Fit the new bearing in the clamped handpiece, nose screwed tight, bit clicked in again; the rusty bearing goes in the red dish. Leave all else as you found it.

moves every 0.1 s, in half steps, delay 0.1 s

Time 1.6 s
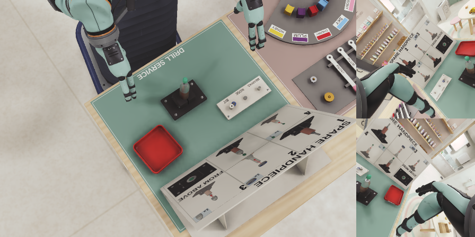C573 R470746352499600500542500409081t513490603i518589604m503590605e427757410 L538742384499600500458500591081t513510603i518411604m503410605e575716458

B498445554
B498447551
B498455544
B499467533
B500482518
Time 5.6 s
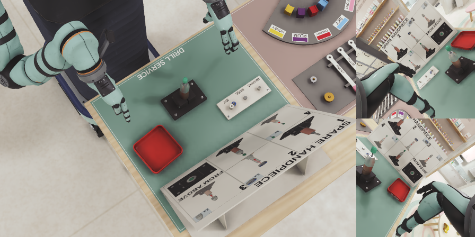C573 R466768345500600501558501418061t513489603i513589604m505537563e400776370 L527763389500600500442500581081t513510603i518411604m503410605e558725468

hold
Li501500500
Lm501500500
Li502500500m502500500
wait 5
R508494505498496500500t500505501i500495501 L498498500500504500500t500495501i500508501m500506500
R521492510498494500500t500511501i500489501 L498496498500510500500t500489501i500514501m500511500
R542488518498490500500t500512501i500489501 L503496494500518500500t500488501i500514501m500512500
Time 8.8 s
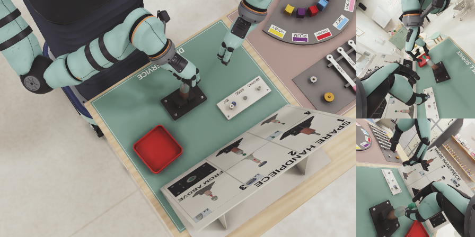C573 R507770361504600496584494446014t513521604i513557605m505537563e420760361 L534761377500600499550501587036t512485604i520437606m505437605e557728468

hold
hold
R496494502 L494494501
R494494501
hold
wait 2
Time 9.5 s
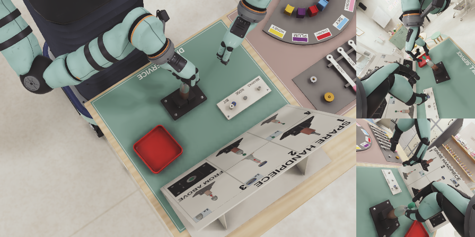C573 R507769361504600497584494446014t513521604i513557605m505537563e420760361 L534760378500600500550501587036t512485604i520437606m505437605e557728468

hold
R500498500502500500500t500503500i500498500
Rt500505500i500496500
hold
Rt500504500i500496500
Rt500504500i500496500
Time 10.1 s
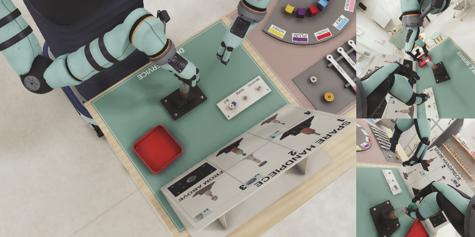C573 R507770361504600497584495446007t513525604i513553605m505537563e420760361 L534760378500600500550501587036t512485604i520437606m505437605e557728468

Rt500504500i500496500
Rt500499500i501496500
Ri501496500
Ri501496500
Rt500505499i500496499m500500499
Rt501516495i502487494m500500497
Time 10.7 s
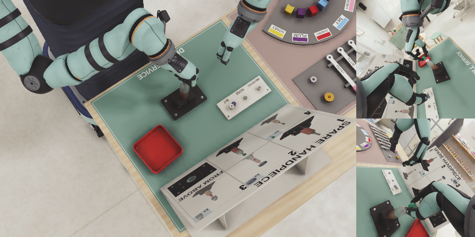C573 R507770361504600497584495446004t513526604i514548606m505537563e420760361 L534761378500600500550501587036t512485604i520437606m505437605e557728468

Rt503525490i504478488
Rt503527488i505476487m500500497
R496492502i505476487m500500497
R496488502
R498484502m500500497
R498484502
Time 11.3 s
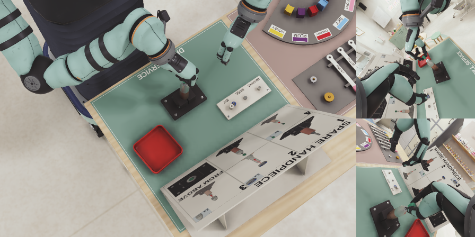C573 R507769361504600497584495446000t512529604i514547605m505537558e421759361 L534760378500600500550501587036t512485604i520437606m505437605e557728468

R496486500
R496488500m500500498
R498492500
hold
Rm500500498
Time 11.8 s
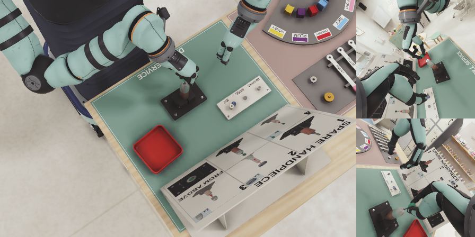C573 R507766361504600497584495446000t512529604i514547605m506537555e422758360 L534760378500600500550501587036t512485604i520437606m505437605e557728468

hold
hold
Rt503521492i504481491m500501499 L498496502500524500500
R496494502t503517494i503484493 L498498502502550500500
R496484500t502515495i502487494 L498498500502564500500
R494474499t502513495i502488495 L496496500500574500500
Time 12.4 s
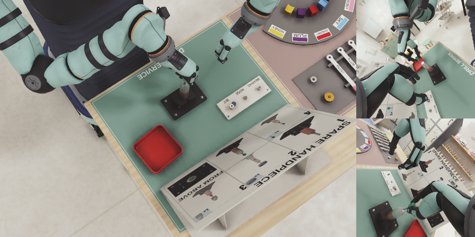C573 R507765361504600497584495446002t513528604i514547605m506538553e422758360 L534761378499600500574500567036t512485604i520437606m505436605e556729463

R472474503500498500500t502512496i502489496 L496496500500578500500
R445480505500496500500t502511497i502490497 L496496500500578498500
R419492506500492500500t502510497i502491497 L496496500500574498500
R399506508500490500500t501509497 L494496499502564498500
R395522508500490500500 L486498495502540498500
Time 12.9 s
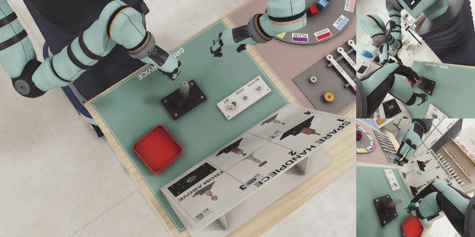C573 R491762362505600497587494451002t513529604i514548605m506538553e410763358 L534761377499600500600501503036t512485604i520437606m505436605e551726446

R401536508500488502500 L475502488500520498500
R415558510500488502500 L456506478500520498500
R431576507500488502500 L437510468500528500500
R443580505502488502500t501508498 L426514459500532500500
R453574504502490502500i500492497 L420516454500534498500
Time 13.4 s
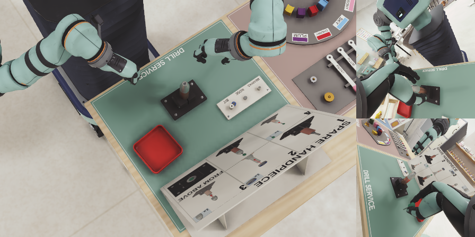C573 R470779364505600498592494461002t513528604i514548605m506538553e382773363 L520764370499600501597501477036t512485604i520437606m505436605e543727433

R468556503500492502500 L426520459500536498500
R482532502500496500500 L439528468498536500500
R492514503 L462544482498536500500
L482554494498534500500
L496550502500528500500
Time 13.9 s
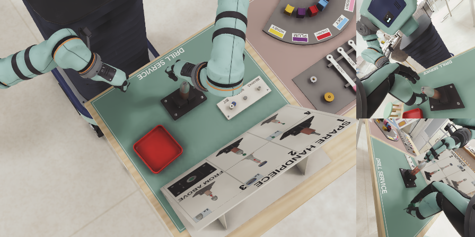C573 R465788364505600498593495464002t513528604i513548605m506538553e373774367 L507774361500600501584501446036t512485604i520437606m505436605e527729418

L500540504500522498500
L500526504498516498500
L500516502498512500500
L500506502
hold
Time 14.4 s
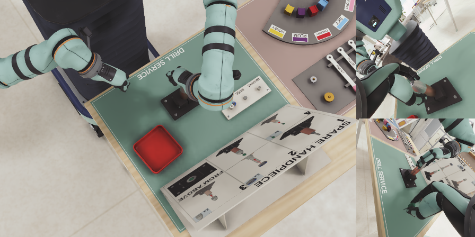C573 R465788364505600498593495464002t513528604i513548605m506538553e373774367 L507782361500600501575501434036t512485604i520437606m505436605e521732415

hold
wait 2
R502498504 L502496504
hold
R502496502
hold
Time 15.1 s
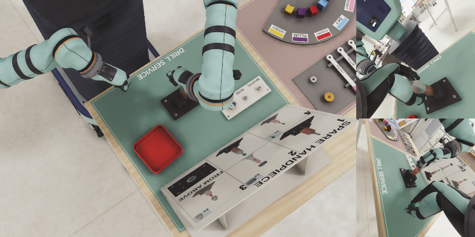C573 R465788364505600498593495464002t513528604i513548605m506538553e374774367 L507782362500600501575500434036t512485604i520437606m505436605e522732415

L500498504
hold
L501496506
L501494508t501497500i500504500m500503500
L501496506498500500500t501495500i500506500m500505500
Li500506500m500505500
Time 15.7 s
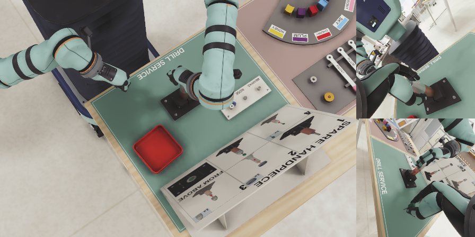C573 R465788364505600498593495464002t513528604i513548605m506538553e374774367 L507782362500600500575500434033t512484604i520438606m505438605e523732416

Lt500496500i500506500m500505500
Lt500496500i500506500m500505500
Lt500496500i500506500m500505500
L500496504t500496500i500506500m500505500
Lt499500500i500503500m500501500
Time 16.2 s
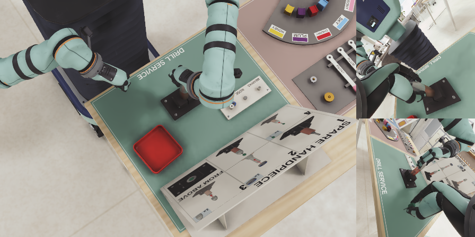C573 R465788364505600498593495464002t513528604i513548605m506538553e374774367 L507782362500600500575500434020t513479605i520447606m505444606e523732416

Lt501489497i499506498m500506497
Lt502478493i498510496m499511495
L500498502500494500500t503471488i497514494m499514493
L500496502500472500500
L498496504500446500500t503471488i497515494m500515493
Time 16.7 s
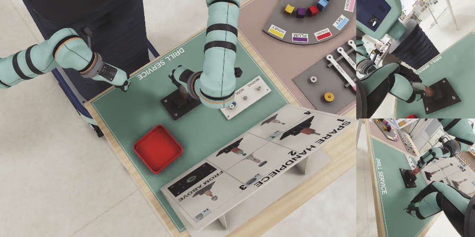C573 R465788364505600498593495464002t513528604i513548605m506538553e374774367 L508782362500600500581500442016t512476604i520449605m505446605e525733418

L496496504498420500500
L496496502498400500500t505472488
L496496500498392502500i498511495m499516493
L494496495498390502500e544542581
L495496493498390502500t510473488i498509496m497518492
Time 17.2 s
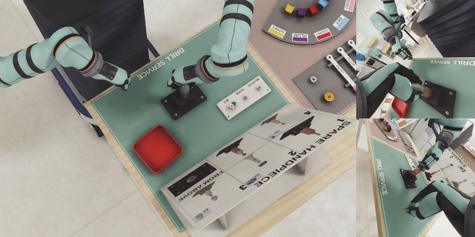C573 R466788365505600498593495464002t513528604i513548605m506538553e374774367 L507782363501600500596499528014t509475604i520453604m507445605e540743438

L498496496498390502500
L500496496498390502500e521514552
R500498502 L500496498498390500500t502474489i498513495m501516493
L500496500498390500500e497518514
Rt500509497 L500496500498390500500
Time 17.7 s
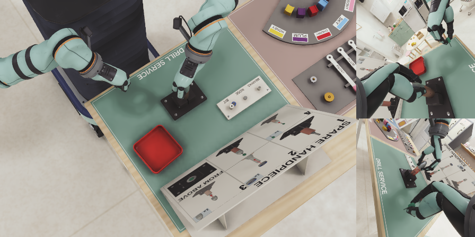C573 R465788364505600498593495464002t513528604i513548605m506538553e374774367 L506782362500600501524499597013t517474604i520450605m505446605e544748449

L500496500498390500500t498475490
L502496500498390500500
L502496502500390498500
L502496502500392498500
L502496502500406498500
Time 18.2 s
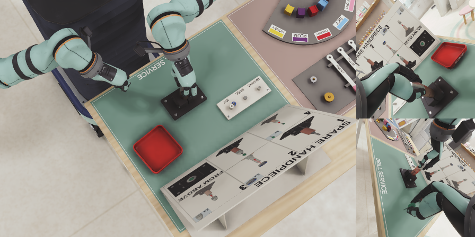C573 R465788364505600498593495464002t512528604i513548605m506538553e374774367 L506782361499600500429499570014t515475604i520451605m506445606e531756438

L502496504500424496500
L501496506500458496500
Lt499474489
L501496506500498498500
hold
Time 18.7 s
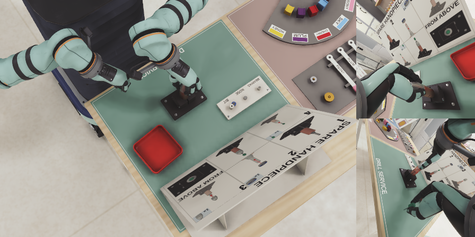C573 R465788364505600498593495464002t512528604i513548605m506538553e374774367 L507782361500600499409500541014t515475604i520451605m506445606e519762433

L500496504500500500500
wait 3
L500496504500500500500
hold
hold
Li498511496m498517492
Lt499475489m498516492
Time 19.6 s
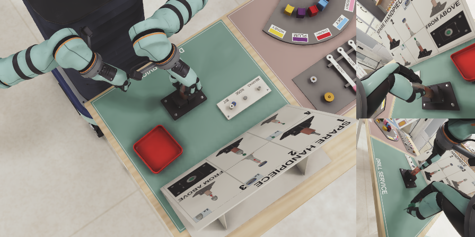C573 R465788364505600498593495464002t512528604i513548605m506538553e374774367 L507782360499600499408500540014t514475604i520451605m505445606e519762433

Lt499488496i499505498m500508497
Lt500501500i500499500m502500500
Li500498500m502499500
Lt500502500i499498500m501499500
Lt500502500i499498500m501498500
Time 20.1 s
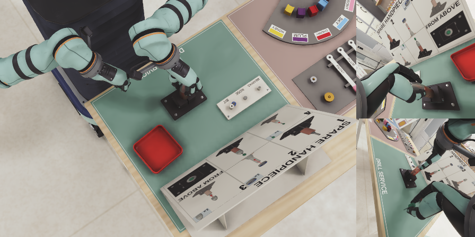C573 R465788364505600498593495464002t512528604i513548605m506538553e374774367 L507782361499600499409500540019t514477604i520448605m506443606e519762433

Lt500503500i499497500m501497500
Lt499506500i500491500m500494499
Lt499504500i500491499m499496499
Lt499502500i500494500m499499499
Li500498500
L500496504500516498500m500502500
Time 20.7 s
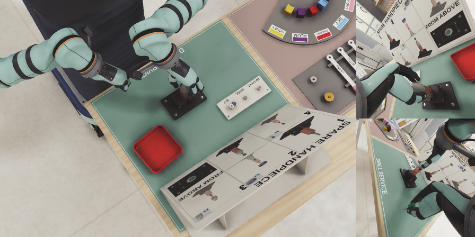C573 R465788364505600498593495464002t512528604i513548605m506538553e374774367 L507782361499600499409500541030t513482604i520439605m505438605e519762433

L500496504502544498500i500501500
L499496506502572500500
L499496506500594502500
L499496506500606502500
L502496504500608502500
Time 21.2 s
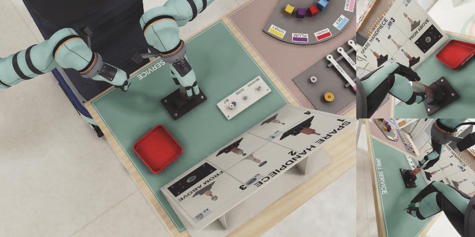C573 R466788364505600498593495464002t512528604i513548605m506538553e374774367 L506782361501600501448500585029t513482604i520440605m505440605e537752443

L502496504500610502500
L500494504500610502500
L502494502500610502500
L502496500500608504500
L502496500500610504500
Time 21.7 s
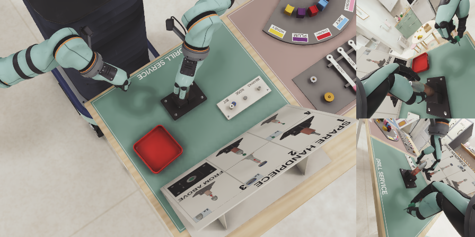C573 R466788364505600498593495464002t512528604i513548605m506538553e374774367 L507782362502600501547498588029t513482604i520440605m505440605e546744448

L500494500500610502500e475490445
L498494500500610502500
L498496500500610502500
L498494500502610500500
L498494502502610500500
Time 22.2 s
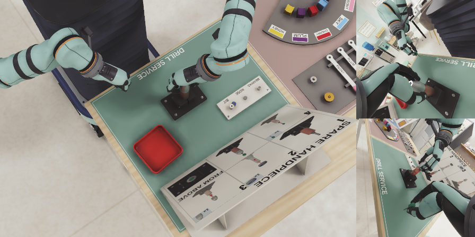C573 R466788364505600498593495464002t512528604i513548605m506538553e374775367 L507782362500600500600500504029t513482604i520440605m505440605e536738429

L496494502500600500500
L496494502500586498500
L498496502500558498500
L500496502500524498500
hold
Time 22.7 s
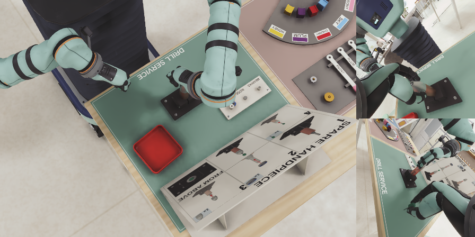C573 R465788364505600498593495464002t512528604i513548605m506538553e374775367 L507782361500600500576500435029t513482604i520440605m505440605e523731416

hold
Lt500496500i500504500m500505500
hold
Li500504500m500505500
Lt499497500i500504500m500505500
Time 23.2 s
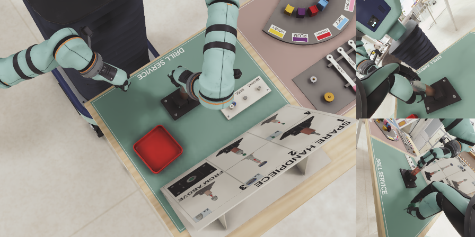C573 R465788364505600498593495464002t512528604i513548605m506538553e374775367 L507782362500600500576499435022t513479604i520443605m505444605e523731416

Lt499499500i500504500m500501500
Lt499501500i500503500m500499500
Rt502509497 Lt500494498m500503498
Lt501487496i499504498m500507497
Lt501490498i499503499m500506498
Lt501490498i499505499
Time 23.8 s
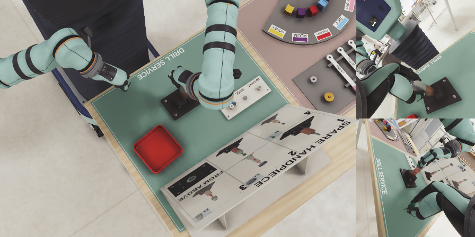C573 R465788364505600498593495464002t513528604i513548605m506538553e374775367 L507782361500600500576499435018t513477604i520445605m506446605e523731416

L500496504500484500500i499505498m499506498
L500496504500458500500t501489497i499506498
L500498504500428500500t501488497m500507498
L500498504500406500500m500506498
L500496504498396502500t501486496i499506498m500506498
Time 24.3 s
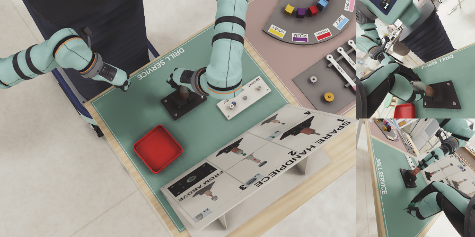C573 R466788364505600498593495464002t513528604i513548605m506538553e374775367 L507782362501600501598499479018t513477604i520446605m505447605e533736426

L500498504498392502500t502484495i499507498m500507497
L500498504498390502500t502483495i499508498m500508497
L500498502498390502500
L500498502498390502500t503483495
L500498504498390500500e518508544
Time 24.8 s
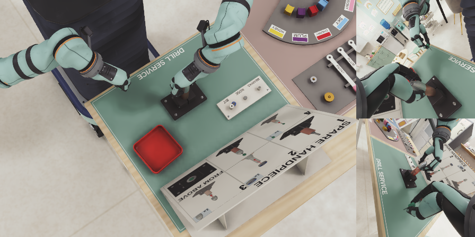C573 R465788364505600498593495464002t513528604i513548605m506538553e374775367 L507782362501600500567499574017t512476604i520447605m506446605e546742446

L498498504500392500500
L498498504500392502500
L498498502498390500500
L498498502498390500500
L498498502498390500500
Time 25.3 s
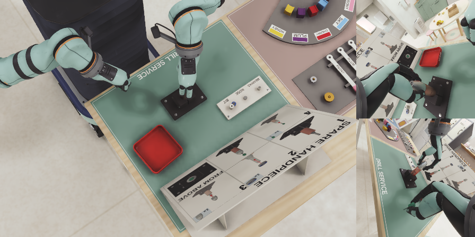C573 R466788364505600498593495464002t513528604i513548605m506538553e374774367 L507781362499600500470500596017t512476604i520446605m506446605e543746445

L498498502500390498500
L498496502500400496500
L498496502500416496500t503485495
L500496502500444498500t501493498i499504499m500504499
Rt500508498 L500496502500476498500t499500500i500499500m500499500
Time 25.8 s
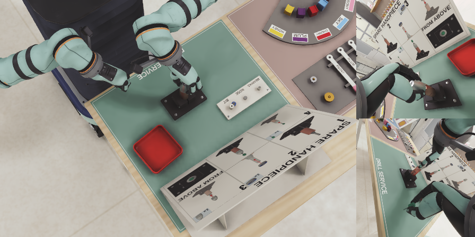C573 R465788364505600498593495464002t513528604i513548605m506538553e374774367 L507781362499600499410500543018t513476604i520446605m506446605e528753433

Lt500501500
Lt500501500i500498500m500498500
Lt501502500i500498500m500498500
Lt500503500i500497500m500497500
Lt500503500i500497500m500497500
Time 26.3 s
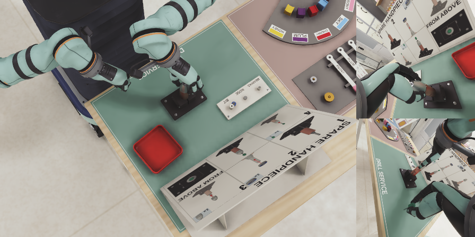C573 R465788364505600498593495464002t512528604i513548605m506538553e374774367 L507781362500600500409500541024t512479604i520443605m506443605e527753432

Lt500502500i500497500m500497500
hold
hold
L498498502500516500500
L498498502500544500500
L500498504500572500500
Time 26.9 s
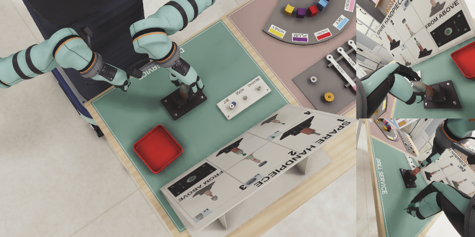C573 R465788364505600498593495464002t512528604i513548605m506538553e374774367 L507782361500600500413500549028t512481604i520440605m506440606e530752434

L502496504500594500500
L502496504500606502500
L500496502500610502500
L500496502500610502500
L500496502500610502500
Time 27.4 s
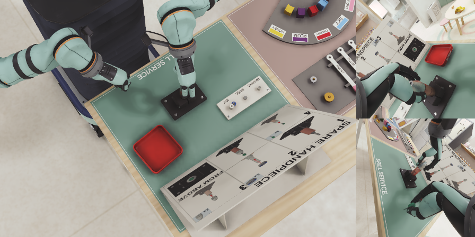C573 R466788364505600498593495464002t512528604i513548605m506538553e374774367 L507782362501600501487499599028t512481604i520440605m506440606e545744448

L502496502500608502500
L502496500500608502500e501486488
L500496500500608502500
L500496500500610502500
L500496502502610502500
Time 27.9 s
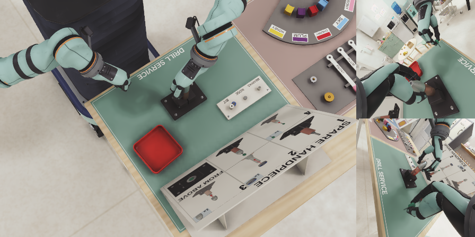C573 R466788364505600498593495464002t512528604i513548605m506538553e374774367 L507782362502600500579499562028t512481604i520440605m506440606e544740442

L496494502502610502500
L496494502502610502500
L498496502502610500500
L498496502500600498500
L498496502500586498500
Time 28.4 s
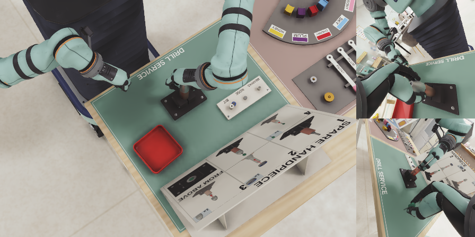C573 R466788364505600498593495464002t512528604i513548605m506538553e374774367 L507782362500600499593500464028t512481604i520440605m506440606e529733421

L498494502502558498500
L500496504502524498500
hold
Lt500499500i500501500m500501500
L500496504t500495500i500505500m500506500
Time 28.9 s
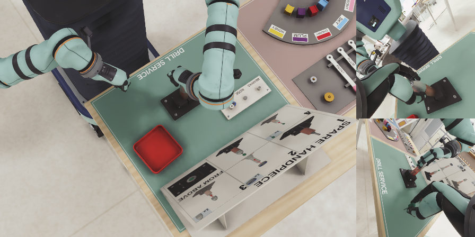C573 R465788364505600498593495464002t512528604i513548605m506538553e374774367 L507781362500600500576500435028t512481604i520440605m506440606e523730416

hold
Lt500496500i500506500m500506500
Lt500501500i499506500m500506500
Lt500499500i499501500m500502499
Lt501492498i499503499m499504498
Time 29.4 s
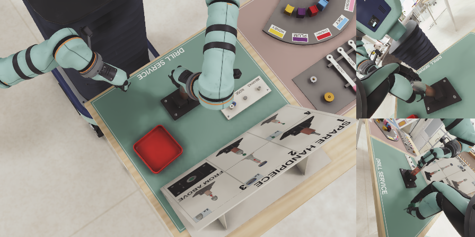C573 R465788364505600498593495464002t512528604i513548605m506538553e374774367 L507781362500600500576500435021t513479605i520446606m506446606e523730416

Lt501484496i499506498m499506497
Lt502481494i499508497m499508496
L498496502500484500500
L498496502498456500500i499509497m500510496
L500496504498428500500t501483495m500509497
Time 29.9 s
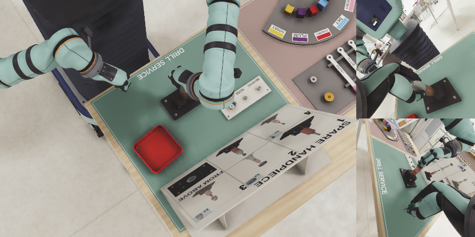C573 R466788364505600498593495464002t512528604i513548605m506538553e374774367 L507781361501600500582500442018t513477604i520446605m505447605e526732418

L500496504500406502500
L500498504500396502500
L500498504498392500500
L500496502498390500500
L500496502498390502500
